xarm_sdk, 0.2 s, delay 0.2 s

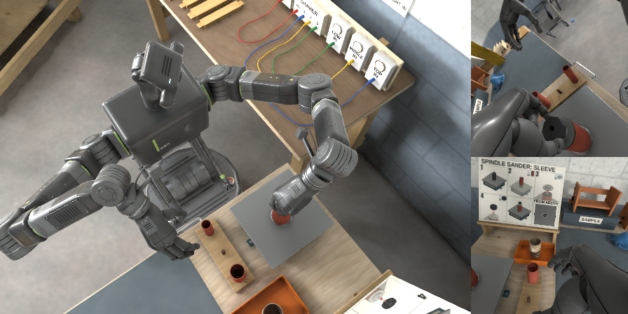R 455 -123 253, 12 48 -87, 97 -24 0, 74, tips 15 2 125, 21 91 126, 4 91 126, -13 92 121, -28 93 108. L 524 128 197, 0 0 -100, 9 100 0, 19, tips 18 -24 124, 14 -71 125, 7 -45 63, -10 -43 56, -22 -41 51. Base. Camera 717 -112 1099, -38 21 -90, 57 82 -5
right.set_servo_cartesian([455.5, -122.6, 253.2, 179.8, -29.9, 76.4])
right.set_gripper_position(653)
right.move_thumb(14.9, 2.3, 124.6)
right.move_index(20.8, 90.9, 125.6)
right.move_middle(4.0, 91.2, 125.9)
right.move_ring(-12.9, 91.7, 121.1)
right.move_little(-27.8, 92.8, 107.9)
left.set_servo_cartesian([524.3, 127.9, 196.9, -179.8, 0.0, 174.7])
left.set_gripper_position(165)
left.move_thumb(17.7, -24.0, 123.9)
left.move_index(14.2, -70.7, 125.2)
left.move_middle(6.8, -44.7, 62.8)
left.move_ring(-9.7, -42.6, 56.0)
left.move_little(-22.0, -41.5, 50.6)
base.move(0.0, 0.0, 0.0)

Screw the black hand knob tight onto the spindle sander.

right.set_servo_cartesian([455.0, -123.3, 253.4, 179.8, -29.9, 76.4])
right.set_gripper_position(655)
right.move_thumb(14.9, 1.8, 124.6)
right.move_index(20.7, 91.1, 125.6)
right.move_middle(4.1, 91.4, 126.0)
right.move_ring(-12.8, 91.9, 121.1)
right.move_little(-27.7, 92.9, 108.2)
left.set_servo_cartesian([524.2, 127.2, 197.9, -180.1, -0.2, 148.0])
left.set_gripper_position(27)
left.move_thumb(16.9, -64.3, 105.9)
left.move_index(23.2, -23.9, 101.2)
left.move_ring(-9.8, -42.8, 56.0)
left.move_little(-21.4, -40.6, 51.2)
base.move(0.0, -0.2, 0.0)
